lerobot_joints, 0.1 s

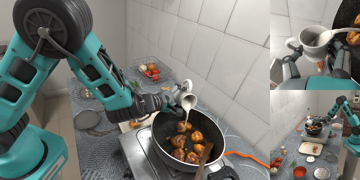R joints 69 35 124 -44 -46 124, 382 -480 310, 76 -61 -22, -32 -6 -94, 59, tips 0 -35 122, 19 35 123, 0 39 123, -19 40 123. Camera -100 -460 680, 75 27 -61, 36 -93 3
{"j1.pos": 68.7, "j2.pos": 35.3, "j3.pos": 124.3, "j4.pos": -43.8, "j5.pos": -45.8, "j6.pos": 123.9, "grip.pos": 56, "thumb_x.pos": 0.0, "thumb_y.pos": -35.4, "thumb_z.pos": 121.5, "index_x.pos": 19.3, "index_y.pos": 35.3, "index_z.pos": 123.2, "middle_x.pos": 0.0, "middle_y.pos": 38.9, "middle_z.pos": 123.3, "ring_x.pos": -19.3, "ring_y.pos": 40.3, "ring_z.pos": 123.3}

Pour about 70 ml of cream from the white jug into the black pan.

{"j1.pos": 69.8, "j2.pos": 36.0, "j3.pos": 124.1, "j4.pos": -47.5, "j5.pos": -45.8, "j6.pos": 124.7, "grip.pos": 42, "thumb_x.pos": 0.0, "thumb_y.pos": 1.1, "thumb_z.pos": 108.8, "index_x.pos": 19.3, "index_y.pos": 13.9, "index_z.pos": 118.5, "middle_x.pos": 0.0, "middle_y.pos": 16.1, "middle_z.pos": 120.4, "ring_x.pos": -19.3, "ring_y.pos": 18.7, "ring_z.pos": 120.5}
